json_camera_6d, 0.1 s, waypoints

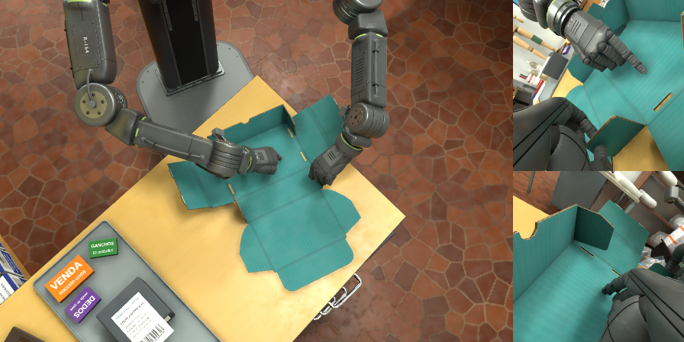R 12 -17 1260, -4 29 96, 94 -30 13, 62, tips 13 -11 103, 13 91 103, 5 37 62, -9 34 55, -18 33 50. L 165 14 1219, 9 51 85, 88 -43 17, 0, tips 15 -34 90, 16 -46 91, 5 -37 57, -8 -33 50, -18 -33 45. Base. Camera 1184, 1 -35 -94
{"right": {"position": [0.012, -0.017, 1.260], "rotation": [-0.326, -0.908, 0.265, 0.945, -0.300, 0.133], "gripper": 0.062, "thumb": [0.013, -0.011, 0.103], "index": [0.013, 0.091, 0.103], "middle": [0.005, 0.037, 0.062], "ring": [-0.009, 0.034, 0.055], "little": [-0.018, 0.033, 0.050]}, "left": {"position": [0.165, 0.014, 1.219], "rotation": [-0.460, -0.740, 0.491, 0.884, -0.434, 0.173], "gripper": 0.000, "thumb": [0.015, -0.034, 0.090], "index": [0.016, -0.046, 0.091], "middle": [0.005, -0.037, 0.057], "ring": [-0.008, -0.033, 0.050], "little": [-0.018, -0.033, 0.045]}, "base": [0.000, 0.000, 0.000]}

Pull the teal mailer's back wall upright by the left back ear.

{"right": {"position": [0.012, -0.015, 1.269], "rotation": [-0.331, -0.908, 0.258, 0.943, -0.310, 0.120], "gripper": 0.047, "thumb": [0.009, 0.000, 0.105], "index": [0.015, 0.094, 0.101], "middle": [0.005, 0.037, 0.062], "ring": [-0.009, 0.034, 0.055], "little": [-0.018, 0.033, 0.050]}, "left": {"position": [0.149, -0.008, 1.214], "rotation": [-0.460, -0.742, 0.488, 0.884, -0.434, 0.174], "gripper": 0.000, "thumb": [0.018, -0.053, 0.077], "index": [0.020, -0.028, 0.078], "middle": [0.005, -0.037, 0.054], "ring": [-0.008, -0.034, 0.049], "little": [-0.018, -0.034, 0.043]}, "base": [0.000, 0.000, -0.001]}
